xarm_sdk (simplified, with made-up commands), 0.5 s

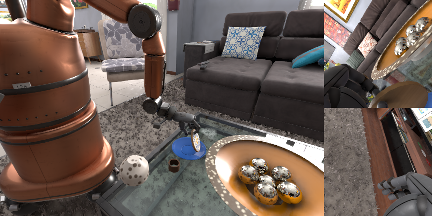R 429 17 585, 0 0 -100, 100 0 0, 81, tips 13 -10 103, 18 89 104, 3 90 105, -11 90 102. L 204 624 448, 19 43 -88, -35 -81 -47, 0, tips 14 -29 90, 16 -45 92, 6 -38 53, -8 -36 47. Camera 729 413 849, -88 13 -45, 15 99 -1
right.set_servo_cartesian([428.7, 16.7, 585.0, 180.0, 0.1, 90.1])
right.set_gripper_position(850)
right.move_thumb(12.5, -10.3, 103.3)
right.move_index(17.8, 89.0, 104.3)
right.move_middle(3.3, 89.6, 105.3)
right.move_ring(-10.6, 89.9, 102.2)
left.set_servo_cartesian([204.4, 624.1, 448.3, -151.9, -0.1, -23.7])
left.set_gripper_position(0)
left.move_thumb(14.2, -29.4, 90.3)
left.move_index(15.5, -44.9, 92.3)
left.move_middle(5.6, -37.7, 52.9)
left.move_ring(-8.2, -35.7, 46.8)

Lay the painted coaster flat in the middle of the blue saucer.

right.set_servo_cartesian([428.8, 16.8, 584.8, 180.0, 0.1, 90.1])
left.set_servo_cartesian([203.1, 627.1, 437.8, -151.9, -0.2, -23.7])
left.set_gripper_position(1)
left.move_thumb(15.3, -34.8, 87.6)
left.move_index(16.5, -38.9, 87.8)
left.move_middle(5.6, -37.2, 53.4)
left.move_ring(-8.2, -35.3, 47.1)
